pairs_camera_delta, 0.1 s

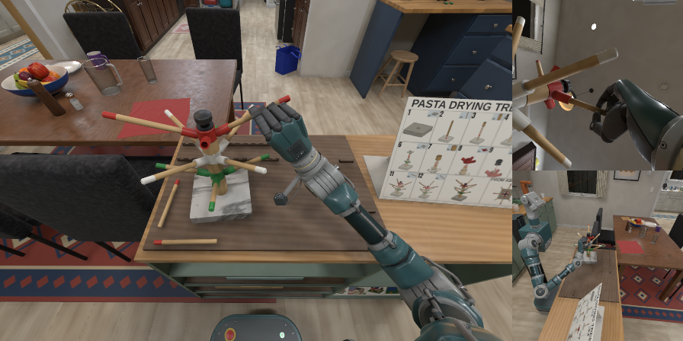R -7 -123 400, -61 -75 25, -28 -9 -96, 1, tips 18 34 106, 18 56 108, 7 45 64, -10 43 57, -21 42 52. Base. Head 0 50. Camera 534, 0 -64 -77

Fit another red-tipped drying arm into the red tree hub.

position x=+0 y=+0 z=+0 grip=+1 thumb thumb_x=+0 thumb_y=-1 thumb_z=+0 index index_x=+0 index_y=+1 index_z=+0 middle middle_x=+0 middle_y=+0 middle_z=+0 ring ring_x=+0 ring_y=+0 ring_z=-1 little little_x=+0 little_y=+0 little_z=+0 | head pan=-0.2 tilt=+0.0
